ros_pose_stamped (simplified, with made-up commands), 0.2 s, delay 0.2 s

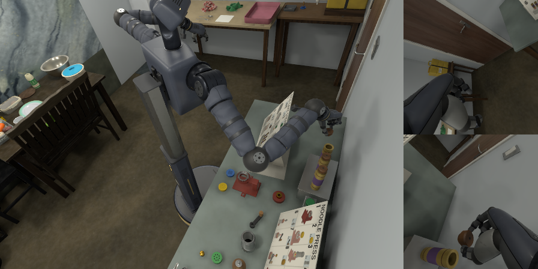R 474 -523 1106, 9 -34 -94, 97 24 0, 19, tips 15 23 124, 15 68 125, 7 45 62, -10 43 56, -22 42 50. L 399 399 1240, 22 35 -91, -85 53 0, 32, tips 15 -15 124, 15 -79 126, 6 -43 74, -10 -41 66, -22 -39 59. Base. Camera -289 -876 1963, 26 62 -74, 83 -54 -15
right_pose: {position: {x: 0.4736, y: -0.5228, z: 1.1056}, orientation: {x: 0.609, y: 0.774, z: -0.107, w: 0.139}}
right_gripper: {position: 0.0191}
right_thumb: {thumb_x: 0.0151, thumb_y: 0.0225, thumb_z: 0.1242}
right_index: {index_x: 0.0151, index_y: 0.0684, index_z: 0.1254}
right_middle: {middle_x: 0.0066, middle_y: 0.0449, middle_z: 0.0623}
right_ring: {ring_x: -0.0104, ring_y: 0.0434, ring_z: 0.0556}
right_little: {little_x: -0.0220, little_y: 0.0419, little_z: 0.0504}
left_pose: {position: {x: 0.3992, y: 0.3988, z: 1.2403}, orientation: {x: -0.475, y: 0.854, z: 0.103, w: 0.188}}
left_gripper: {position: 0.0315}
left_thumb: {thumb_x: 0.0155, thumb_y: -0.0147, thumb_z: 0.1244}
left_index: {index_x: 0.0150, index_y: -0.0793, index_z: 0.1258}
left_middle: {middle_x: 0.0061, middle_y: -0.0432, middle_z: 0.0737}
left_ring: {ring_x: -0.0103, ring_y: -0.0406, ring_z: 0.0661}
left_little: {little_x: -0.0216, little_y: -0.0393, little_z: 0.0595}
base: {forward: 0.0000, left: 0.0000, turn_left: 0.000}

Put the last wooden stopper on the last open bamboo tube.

right_pose: {position: {x: 0.4472, y: -0.5595, z: 1.0926}, orientation: {x: 0.609, y: 0.774, z: -0.107, w: 0.137}}
right_gripper: {position: 0.0036}
right_thumb: {thumb_x: 0.0153, thumb_y: 0.0327, thumb_z: 0.1223}
right_index: {index_x: 0.0164, index_y: 0.0582, index_z: 0.1232}
right_middle: {middle_x: 0.0066, middle_y: 0.0449, middle_z: 0.0622}
right_ring: {ring_x: -0.0107, ring_y: 0.0437, ring_z: 0.0554}
right_little: {little_x: -0.0217, little_y: 0.0418, little_z: 0.0504}
left_pose: {position: {x: 0.3992, y: 0.3987, z: 1.2407}, orientation: {x: -0.475, y: 0.853, z: 0.104, w: 0.188}}
left_gripper: {position: 0.0314}
left_thumb: {thumb_x: 0.0158, thumb_y: -0.0146, thumb_z: 0.1244}
left_index: {index_x: 0.0150, index_y: -0.0792, index_z: 0.1258}
left_middle: {middle_x: 0.0061, middle_y: -0.0433, middle_z: 0.0733}
left_ring: {ring_x: -0.0103, ring_y: -0.0406, ring_z: 0.0662}
left_little: {little_x: -0.0215, little_y: -0.0395, little_z: 0.0597}
base: {forward: 0.0000, left: 0.0000, turn_left: 0.001}
